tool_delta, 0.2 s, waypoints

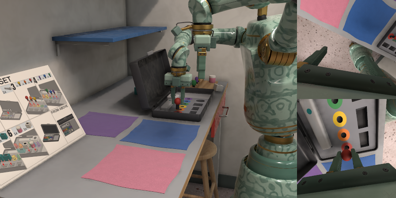R 124 392 1347, 0 100 0, 95 0 -32, 28. L 169 203 1044, 0 100 0, 11 0 99, 110. Base. Camera 469, 0 27 96, 100 1 0

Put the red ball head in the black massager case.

R501501507500500500473 L500500500 B500500500
